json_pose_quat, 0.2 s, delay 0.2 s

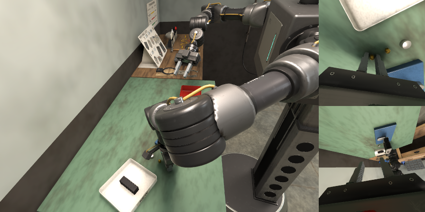R 471 -10 236, 23 73 -64, -95 30 0, 45. L 430 370 14, 0 0 -100, 57 -82 0, 20. Camera 299 743 640, 29 -73 -62, -94 -32 -7
{"right": {"position": [0.471, -0.010, 0.236], "rotation": [0.341, -0.535, 0.732, 0.249], "gripper": 0.045}, "left": {"position": [0.430, 0.370, 0.014], "rotation": [0.001, -0.954, -0.301, 0.001], "gripper": 0.020}}

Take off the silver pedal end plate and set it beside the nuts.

{"left": {"position": [0.431, 0.369, 0.065], "rotation": [0.000, -0.931, -0.366, 0.001], "gripper": 0.042}}
